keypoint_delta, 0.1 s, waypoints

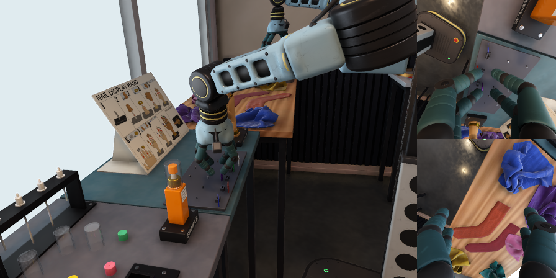R 296 156 1431, 0 100 0, -96 0 -28, 112, tips 19 -66 131, 19 66 131, -19 66 131, -19 -66 131. L -3 328 675, 0 97 25, -100 1 -2, 12, tips 19 15 131, 19 -14 131, -19 -14 131, -19 14 131. Base. Camera 1275, -3 36 93, 100 7 0

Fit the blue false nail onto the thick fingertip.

R500500501 L500516486493499501502500502t500500500i500500500m500500500r500500500 B500500500
